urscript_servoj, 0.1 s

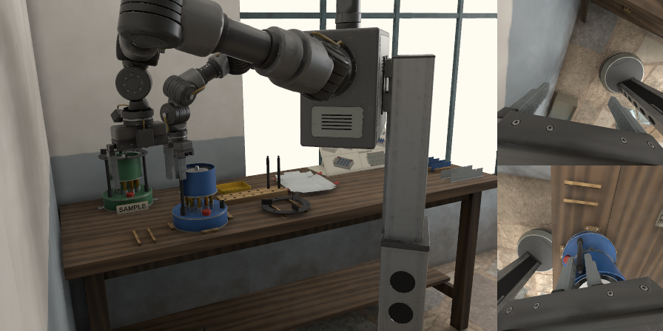R joints 98 -5 -126 66 -59 22 -79, 595 -39 195, 0 -1 -100, 90 -44 0, 18. L joints 124 58 -124 121 -77 12 112, 430 401 321, 0 0 -100, -61 -79 0, 110. Torso joints 855. Base. Camera -123 1188 582, 35 -90 -25, -94 -35 -3
servoj([1.7148, -0.0928, -2.2031, 1.1460, -1.0290, 0.3870, -1.3830]) # right
rq_move(213) # right
servoj([2.1611, 1.0057, -2.1691, 2.1169, -1.3434, 0.2120, 1.9587]) # left
rq_move(0) # left
set_torso([0.855])
set_base([0.000, 0.000, 0.0000])

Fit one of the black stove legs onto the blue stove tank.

servoj([1.7145, -0.0939, -2.2038, 1.1441, -1.0292, 0.3881, -1.3836]) # right
rq_move(203) # right
set_base([0.000, 0.000, 0.0002])
